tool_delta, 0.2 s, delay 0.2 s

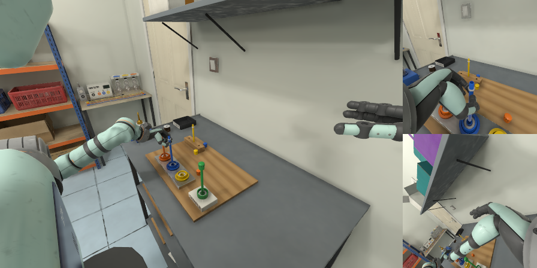R 186 96 210, -74 5 67, 67 6 74, 81, tips 13 -10 103, 18 89 104, 3 90 105. L -141 398 658, 72 69 -7, -10 1 -99, 0, tips 14 -27 90, 16 -45 91, 6 -34 61. Base. Camera 548, -2 48 88, 100 3 0

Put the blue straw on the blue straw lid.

R500500500 L486501513500500500501t500498499i500502499m500500500 B500500500
